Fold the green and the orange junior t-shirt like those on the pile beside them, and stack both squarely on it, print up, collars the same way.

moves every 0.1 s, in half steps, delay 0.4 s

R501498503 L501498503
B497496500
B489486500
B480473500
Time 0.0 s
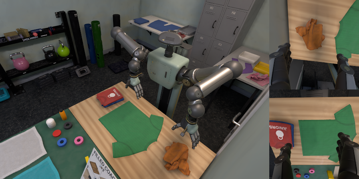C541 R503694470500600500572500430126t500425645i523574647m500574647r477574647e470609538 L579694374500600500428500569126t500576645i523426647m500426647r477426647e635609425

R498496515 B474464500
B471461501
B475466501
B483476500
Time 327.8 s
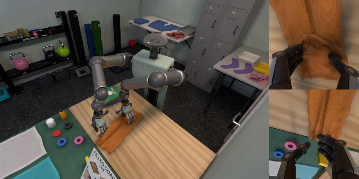C541 R446724399494599486590499456020t500480645i523518647m500518646r477518647e438640480 L493746444511598485442519579081t500555643i523456647m500457647r477456647e538631426

L506500494502500501500t500509499
L505500496502500501500t500502500
L507500497502500501500t500497501r500499499
L507500497501500503500t500495502
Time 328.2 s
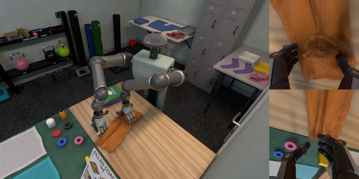C541 R446724399494599487590499456020t500480645i523518647m500518646r477518647e438640480 L494746443510599487442516580116t500575641i523442647m500442647r477442647e540631423

L506500494501500503500t500493503
L506500494502500501500t500492503
L505500496502500501500t500492504r500501501
L505500496502500501500t500489504i500502500m500502500r500503501
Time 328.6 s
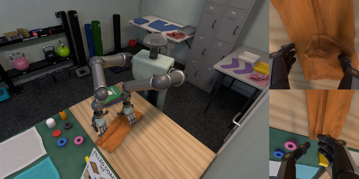C541 R446724399494599486590499456020t500480645i523518647m500518646r477518647e438640480 L495746442508599489442514580120t500576641i523438647m500438647r477439647e543631422

L506500494502500501500t500486504i500504501m500504501r500505501
L508500495t500485503i500505501m500505501r500506501
L508500495
L505500496500500500500t500493501i500502500m500502500
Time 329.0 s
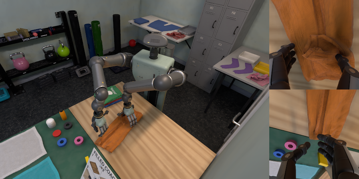C541 R446724399494599486590499456020t500480645i523518647m500518646r477518647e438640480 L496746441507599490442512580113t500569644i523439647m500438647r477439647e545631420

L505500496t500498500r500501500
L505500496502500501500t500500499i500500499m500500499r500500499
L506500494
L508500495t500500499i500500499r500500499
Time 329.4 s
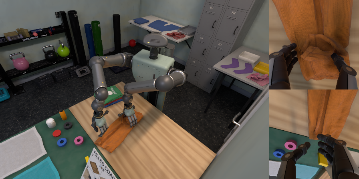C541 R446724399494599486590499456020t500480645i523518647m500518646r477518647e438640480 L497746439507599492441511580097t500558647i523443648m500443648r477445648e547631419

L507498497i500501500m500501500r500501500
L504498498499500502500i500501500r500501500
L504500498
L504500498
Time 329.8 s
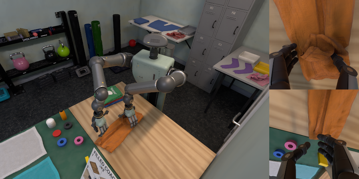C541 R446724399494599487590499456020t500480645i523518647m500518646r477518647e438640480 L498746438506600493441510580098t500559646i523443647m500443647r477445647e549631417

L503500499
hold
hold
L502482501
